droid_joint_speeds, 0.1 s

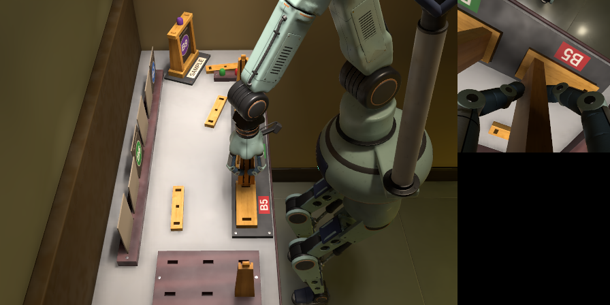R joints -25 10 132 -8 31 -57, 295 146 110, 0 -1 -100, 2 100 -1, 16, tips 0 -20 147, 12 8 144, -11 9 145. Torso joints 269. Base. Camera 336 952 1095, 0 -66 -75, -100 0 -1

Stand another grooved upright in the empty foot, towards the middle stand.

[0.01, 0.05, 0.02, -0.01, -0.07, 0.01, 0.99, 0.000, 0.000, 0.000, 0.000, 0.000, 0.000, 0.000, 0.000, 0.000, 0.000, 0.000, 0.000, 0.00]
